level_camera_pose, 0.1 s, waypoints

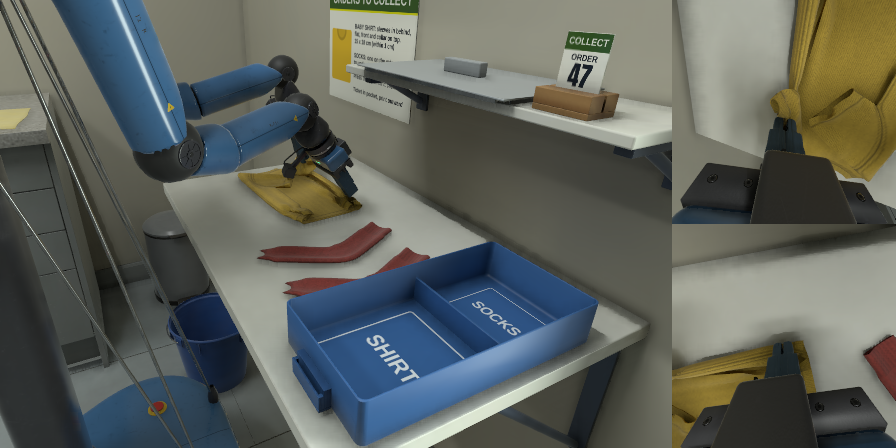R 35 394 990, 47 84 28, 51 0 -86, 1. L -80 378 1173, 20 97 13, -84 23 -49, 4. Base. Camera 1257, 1 44 90, 100 -1 0
R509598497547584528551500414001 L480594543520597513416523451004 B500500500

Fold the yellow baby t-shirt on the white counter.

R508598497550581530551500414003 L478594542522596514417526451006
